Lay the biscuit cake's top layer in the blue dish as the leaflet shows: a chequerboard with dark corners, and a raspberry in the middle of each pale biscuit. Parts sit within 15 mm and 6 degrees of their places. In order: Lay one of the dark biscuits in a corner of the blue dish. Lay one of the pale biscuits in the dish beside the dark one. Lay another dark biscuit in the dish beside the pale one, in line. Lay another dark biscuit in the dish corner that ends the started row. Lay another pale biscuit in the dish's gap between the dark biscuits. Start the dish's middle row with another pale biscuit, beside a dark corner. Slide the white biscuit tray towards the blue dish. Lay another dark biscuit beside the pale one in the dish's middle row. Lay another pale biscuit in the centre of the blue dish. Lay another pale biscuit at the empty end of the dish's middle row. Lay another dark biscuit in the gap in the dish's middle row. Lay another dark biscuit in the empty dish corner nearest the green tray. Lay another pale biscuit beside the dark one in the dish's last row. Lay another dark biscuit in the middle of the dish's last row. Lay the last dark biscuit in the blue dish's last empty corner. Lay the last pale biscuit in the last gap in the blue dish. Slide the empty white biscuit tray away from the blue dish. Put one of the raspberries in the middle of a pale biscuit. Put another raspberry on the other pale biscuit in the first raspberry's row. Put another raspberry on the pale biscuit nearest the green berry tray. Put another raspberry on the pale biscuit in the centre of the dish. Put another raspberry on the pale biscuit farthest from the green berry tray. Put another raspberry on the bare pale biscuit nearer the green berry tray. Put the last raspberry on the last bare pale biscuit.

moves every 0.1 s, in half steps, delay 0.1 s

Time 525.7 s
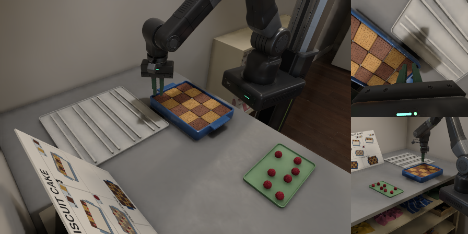C540 R484630430501600500400501493013e547508452

R391508447498430502500
R391510447498434502500
R393516449498440502500
R400518454500450502500
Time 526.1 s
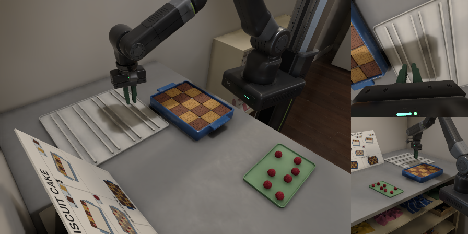C540 R460632419500600500416500446013e533523445

R426514466500468502500
R454510478498484502500
R480504491
R495500497
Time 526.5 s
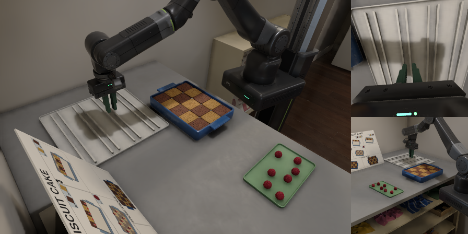C540 R449635414500600500425500433013e527533441

R502498500500500500500
hold
hold
R500514500
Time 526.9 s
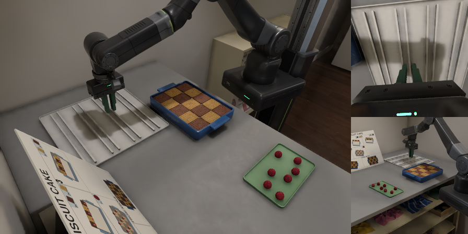C540 R449635413500600500425500433013e526534441

R502530500
R502538502
R502532502
R502524502
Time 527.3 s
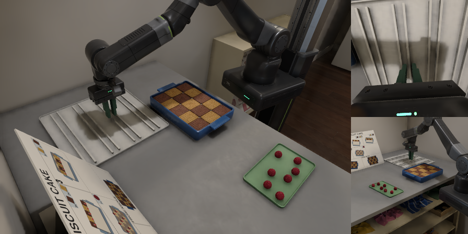C540 R448642413500600500425500433013e524537440

R502518500
R502510500
R500504502
hold
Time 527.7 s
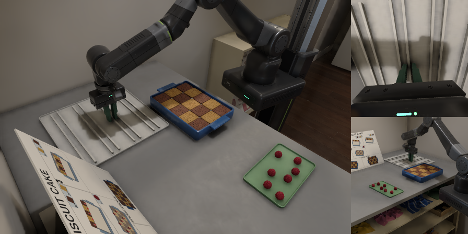C540 R448645413500600500425500433013e524538440

R502498502500500500487
R502498500
hold
hold
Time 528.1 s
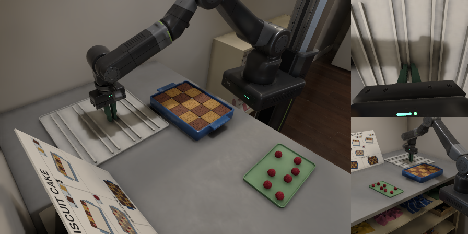C540 R448645413500600500425500434006e524539440

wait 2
R497498505
R489498510
R478498517
R469498523
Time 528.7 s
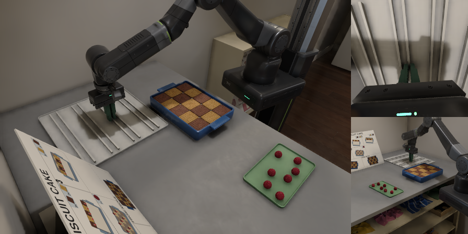C540 R447645414500600500426500433006e522540441

R460498528
R452498531
R450500534
R452498533
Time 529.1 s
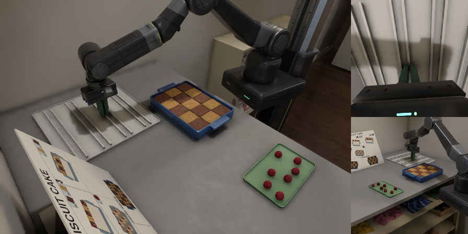C540 R437645420501600500426500433006e517546444

R458498530
R463498526
R474498518
R484498513
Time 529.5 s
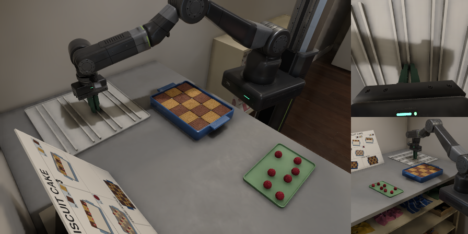C540 R429645426500600500426500433006e512553447

R493498507
hold
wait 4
R504498499
hold
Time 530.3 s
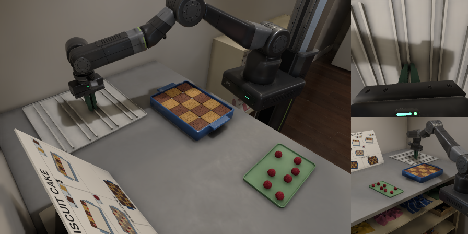C540 R427645427500600500425500433006e512554447

hold
R502498500500502500510
R502498500500502500508
hold
hold
